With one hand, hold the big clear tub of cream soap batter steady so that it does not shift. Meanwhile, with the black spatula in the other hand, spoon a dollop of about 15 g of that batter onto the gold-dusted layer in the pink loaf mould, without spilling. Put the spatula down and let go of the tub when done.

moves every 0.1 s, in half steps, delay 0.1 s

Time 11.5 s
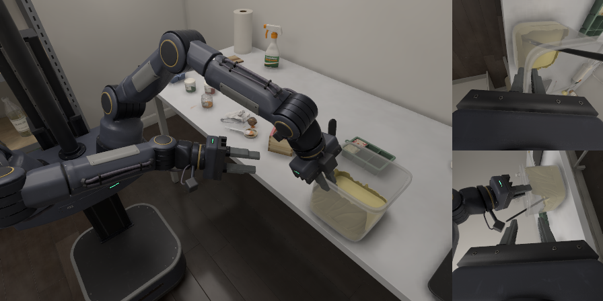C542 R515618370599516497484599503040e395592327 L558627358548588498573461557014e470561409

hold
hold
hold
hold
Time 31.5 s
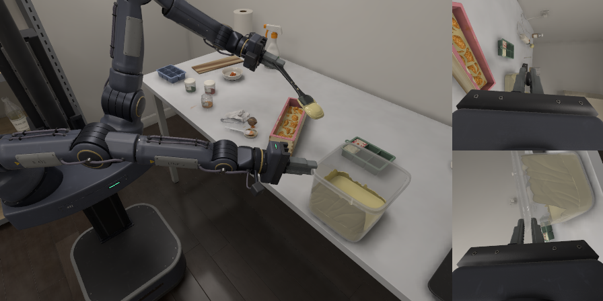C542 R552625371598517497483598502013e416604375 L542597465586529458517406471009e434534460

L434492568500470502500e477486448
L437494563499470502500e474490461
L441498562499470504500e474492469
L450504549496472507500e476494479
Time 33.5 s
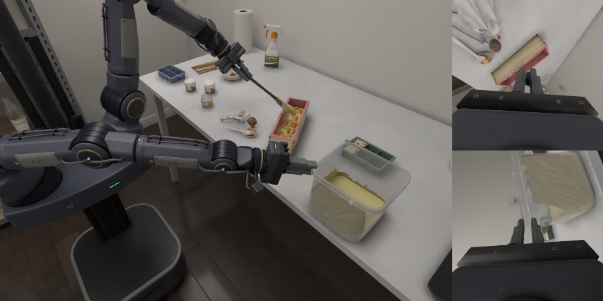C542 R552625371598518497483598502013e416604375 L518619487567573485568448552008e430531453

L498502500470486520500
L498502500472484521500
L498502500472484521500
L498502500470484522500
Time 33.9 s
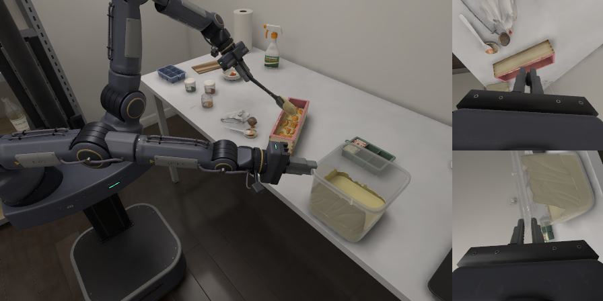C542 R552625371598518497483598502013e416604375 L518620487557579476568472568008e434533458

L498502500470486522500
L498500500470486522500
L498500500472486519500
L498500500472484519500
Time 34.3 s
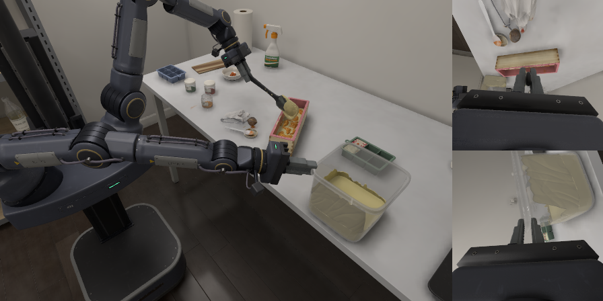C542 R552625371598518497483598502013e416604375 L518621487546581464562499578008e438536464

L498500500472484521500
L498500500476488518500
L498498500486494510500
hold
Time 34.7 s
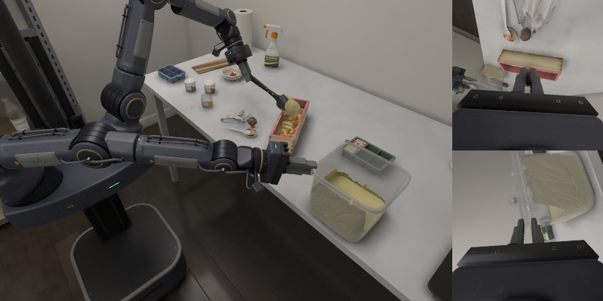C542 R552625371598518497483598502013e416604375 L519622487538580453552523582008e442539469

hold
hold
hold
hold
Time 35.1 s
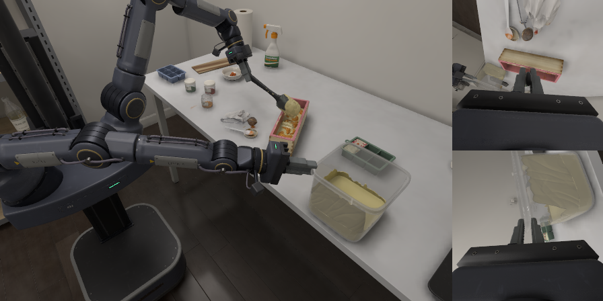C542 R552625371598517497483598502013e416604375 L519622487538579452551525582008e443540470

hold
hold
hold
L498498499510506491500
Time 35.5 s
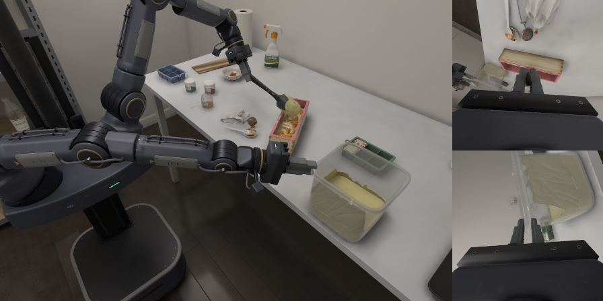C542 R552625371598517497483598502013e416604375 L519622487538579452551525582008e443540470

L496496499522512482500
L496494499527514477500
L496494501527514477500
L496496501528514479500
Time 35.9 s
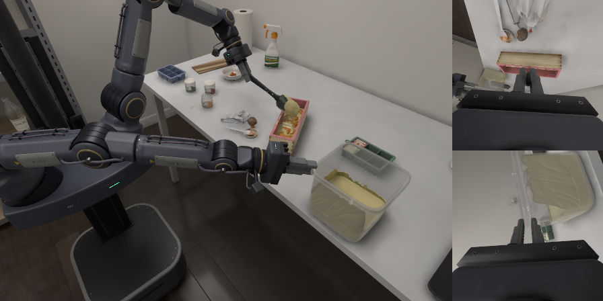C542 R552625371598517497483598502013e416604375 L519621487543581460559509581008e440537466

L496494501528514479500
L496494499527514477500
L496494501527514477500
L496494501528514479500
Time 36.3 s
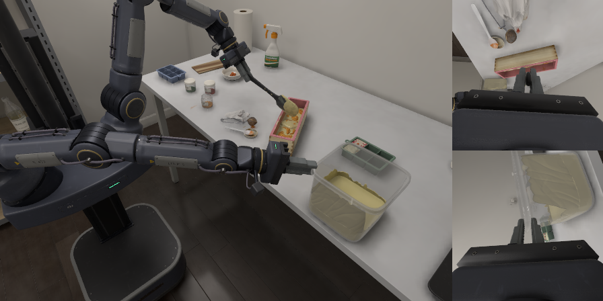C542 R552625371598517497483598502013e416604375 L518621487553580471566483573008e435534460

L498492499528514479500
L498492499528514479500
L496492499527516477500
L496492499527516477500
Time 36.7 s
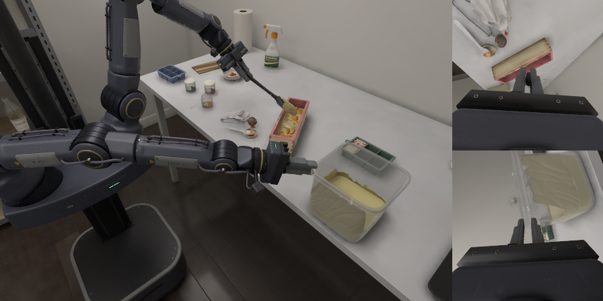C542 R552625371598517497483598502013e416604375 L518620487563576482568458560008e431532455

L496490499529514476500
L498484499530514478500e493496479
L498478500528516479500
L501470504528514479500
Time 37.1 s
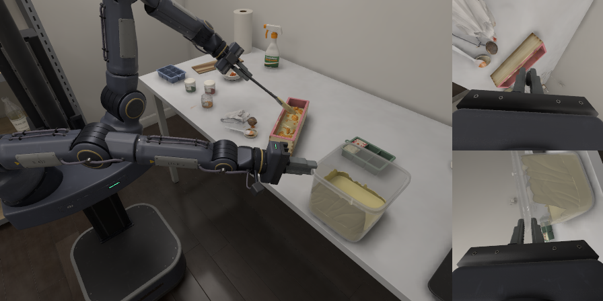C542 R552625371598517497483598502013e416604375 L518618486573567489565436541008e429531451

L503460503527516477500
L502456501527516477500
L503456503527514477500
L503458503527514477500
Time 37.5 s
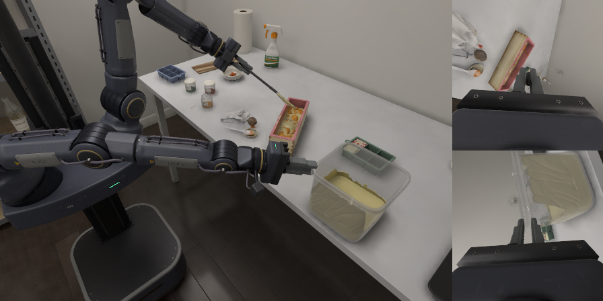C542 R552625371598517497483598502013e416604375 L519611487582557493557420520008e426530447

L501456504529514476500
L500456502530514478500
L502458501528514479500
L505460497525516477500
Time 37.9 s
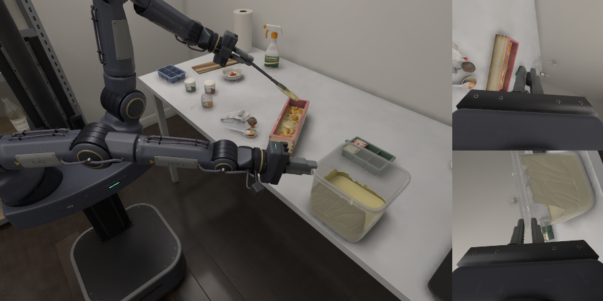C542 R552625371598517497483598502013e416605375 L520602488590544495544410496008e424529445

L510466489522518480500
L526478471515524486500
L544490452506528490500
L555500439499532494500
